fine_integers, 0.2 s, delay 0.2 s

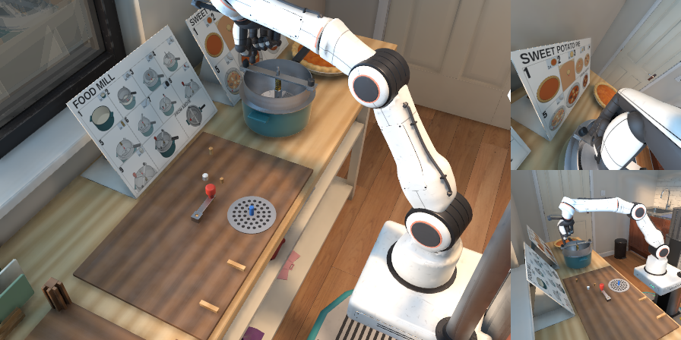R 683 -267 194, 0 -1 -100, 0 -100 1, 0, tips 30 62 114, 24 71 178, 8 62 105, -14 57 94, -31 55 85. Camera 67 851 999, 34 -63 -70, -88 -47 -1
68311,-26730,19406,31350,-50,-46,0,3010,6229,11401,2396,7052,17767,831,6222,10517,-1439,5671,9361,-3138,5490,8463

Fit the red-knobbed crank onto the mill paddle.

68102,-26702,22055,31350,-11,-38,0,3066,6227,11366,2449,6748,17649,833,6221,10506,-1443,5672,9352,-3115,5502,8495
